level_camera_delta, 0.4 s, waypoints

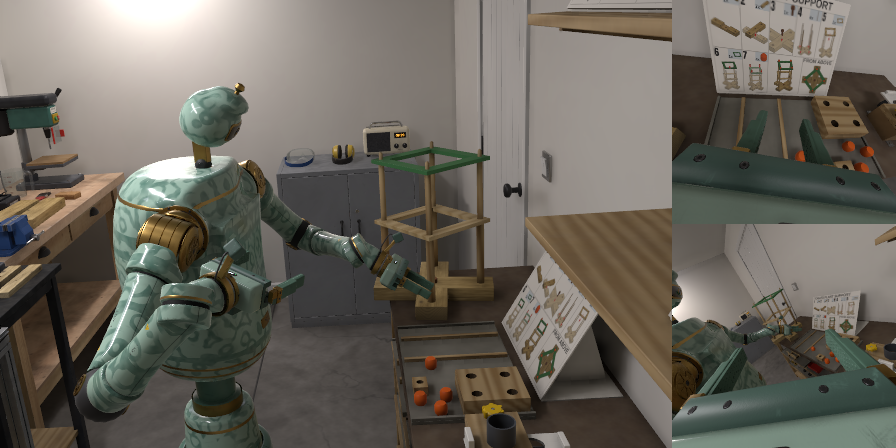R -144 423 1127, 52 7 85, 82 23 -52, 110. L 189 716 1680, 84 50 -21, -25 1 -97, 46. Base. Camera 911, -2 30 95, 100 7 0

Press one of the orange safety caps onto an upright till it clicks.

R500500500 L459613434500520500500 B500500500
